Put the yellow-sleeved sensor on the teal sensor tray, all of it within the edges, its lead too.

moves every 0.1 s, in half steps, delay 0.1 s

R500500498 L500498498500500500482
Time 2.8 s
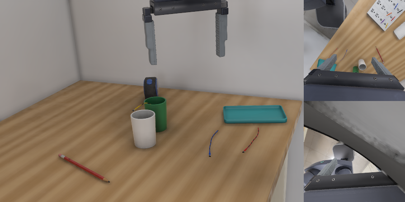C521 R686523434500600500599500516110e712467361 L512542412500600500401500484110e550466346

L500500502500504500500
L496504510498508502463
L491508521495514503500
L487514532495522503460
L484516540493530503460
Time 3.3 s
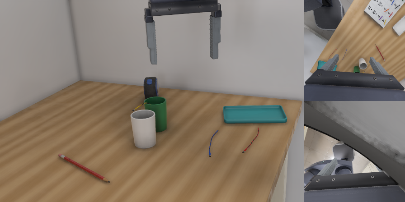C521 R686523434500600500599500516110e712467361 L511544416498600498400498492090e549466349

L481518544491532505460
L479518545493534505468
L478518547493534505464
L478518547493534505500
L481518546493534505500
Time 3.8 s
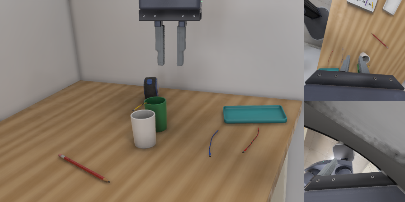C521 R686523435500600500599500516110e712467361 L505549428493599491403495524019e543471364

L479518545491534507500
L481518546493534507500
L480520550493534505500
L478520547493534505500
L478522547491534505500
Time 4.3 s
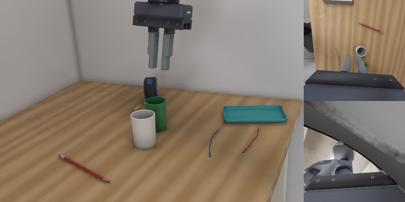C521 R686523434500600500599500516110e712467361 L499554442485598487416494554018e539478378

L479522545493534505500
L479526543493534505500
L480528539493534507500
L480532537493534507500
L480538535493534505500
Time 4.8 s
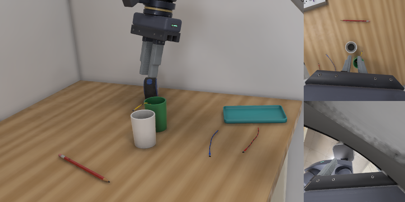C521 R686523435500600500599500516110e712467361 L493562454476596486438496579018e536487391

L480542527493532505500
L483542518493530505500
L488536510495522503500
L493528503498512502500
L496518497
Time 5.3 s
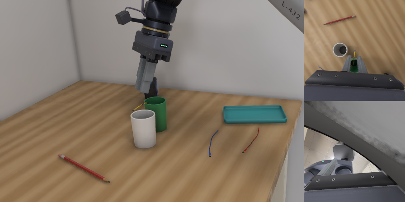C521 R686523434500600500599500516110e712467361 L488573460469594487461500592018e534495398

hold
hold
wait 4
L502496498
hold
hold
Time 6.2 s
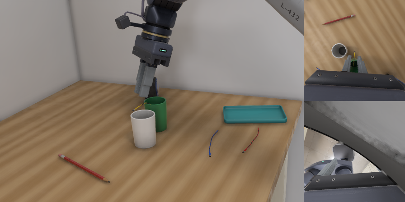C521 R686523435500600500599500516110e712467361 L488575460469594487461500592018e534495398

L501500496
L497506495
L494512497500502500500
L492522497
L490530496500502500500
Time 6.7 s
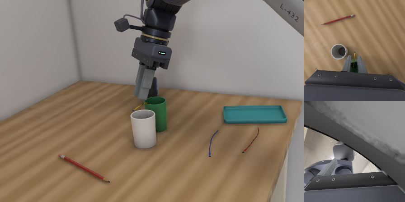C521 R686523434500600500599500516110e712467361 L487577460469594487462500593018e534496398

L489530494
L491524494
L495516495
L499510496
L500504498
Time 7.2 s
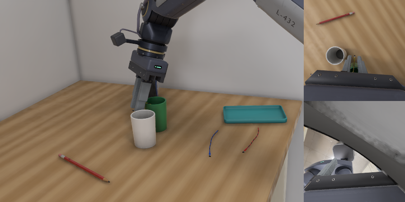C521 R686523434500600500599500516110e712467361 L485584459469594487463500593018e532499400

hold
hold
L500498498500500500482
hold
hold
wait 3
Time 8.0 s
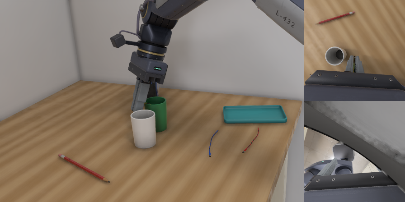C521 R686523434500600500599500516110e712467361 L484584459469594487463500593004e532499400

hold
hold
L500486498503500496500
L498474498506500491500
L493458495507500483500
L487444492510500475500
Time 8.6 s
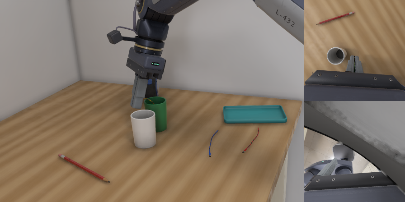C521 R686523435500600500599500516110e712467361 L484581459473596489463500593003e531499398

L481438491513500472500
L480442489510500473500
L483456491507500479500
L489472494506500487500
R502498498 L495488495503500494500
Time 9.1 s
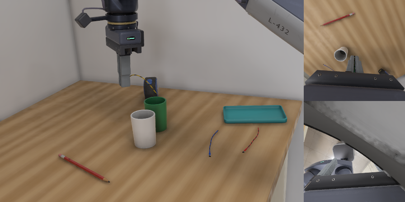C521 R686523434500600500599500516110e712467361 L479567457495600498463500593003e525500392

hold
hold
hold
L514500500500502498500
L532504505503504496500
L553506512503508494500
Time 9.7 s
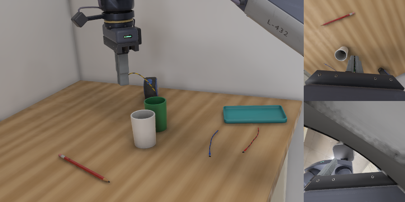C521 R686523434500600500599500516110e712467361 L480566457498600499463500593003e524500392

L572510519505510493500
L588514522506512489500
L598516523506514487500
L600516524508514489500
L599516526508514489500
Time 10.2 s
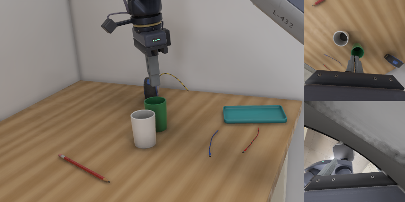C521 R686523434500600500599500516110e712467361 L499570462506600503473498596003e527495390

L600516524506516487500
L600518524506516487500
L596520523508514487500
L598522523508514487500
L596526523506514489500
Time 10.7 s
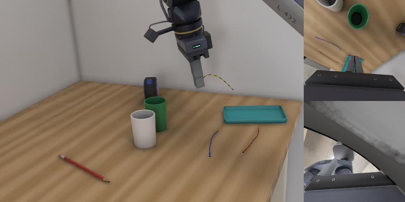C521 R686523435500600500599500516110e712467361 L526575470518598508486494599003e530493392

L588534522506514489500
L572548515508514489500
L547558509508512489500
L524552504
L508544499
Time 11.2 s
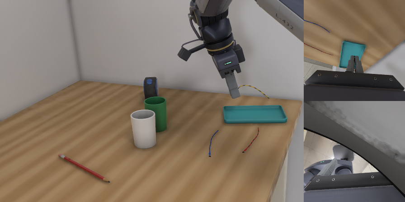C521 R686523435500600500599500516110e712467361 L547587475529595511498489599003e531498397

L500532498
L498522498
L498512498
L500508498
L500504498
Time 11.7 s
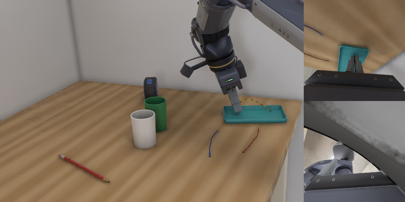C521 R686523434500600500599500516110e712467361 L548595475530595511499489599003e529502400

hold
hold
L500498498500500500540
L500498498500500500540
L500498498500500500540
L500498498500500500540
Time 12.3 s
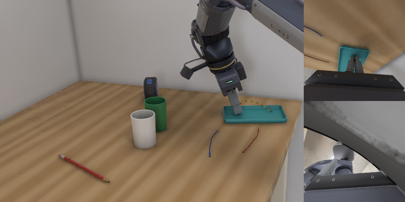C521 R686523434500600500599500516110e712467361 L548596475530595511499489599011e529502400

hold
hold
L500498498500500500512
L499496496
L495492491
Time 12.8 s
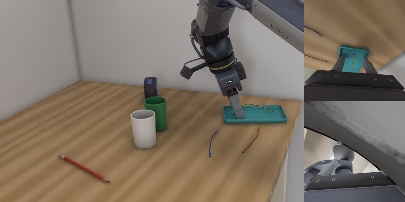C521 R686523435500600500599500516110e712467361 L548596475530595511499489599056e529502400

L490482488
L485470490
L483450493
L485434496
L486424498
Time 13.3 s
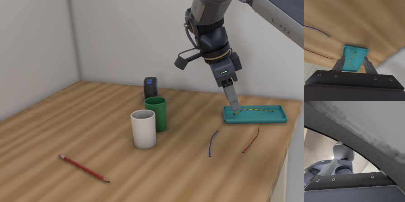C521 R686523434500600500599500516110e712467361 L544588473530595511499489599056e529499396

L488422500
L492440499
L494460497
L496480497
hold
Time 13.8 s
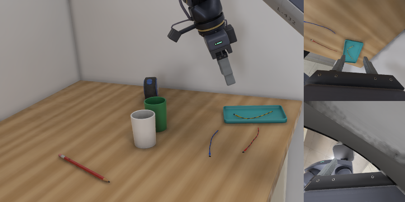C521 R686523434500600500599500516110e712467361 L542572473530595511499489599056e530493392

hold
hold
hold
hold
hold
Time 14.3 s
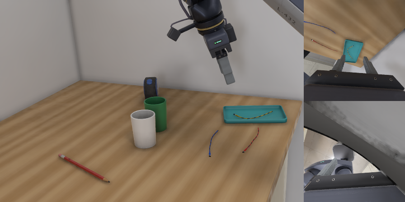C521 R686523435500600500599500516110e712467361 L542572473530595511499489599056e531493392

hold
hold
hold
hold
hold
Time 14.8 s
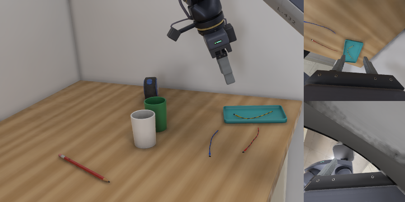C521 R686523434500600500599500516110e712467361 L542572473530595511499489599056e531493392

done
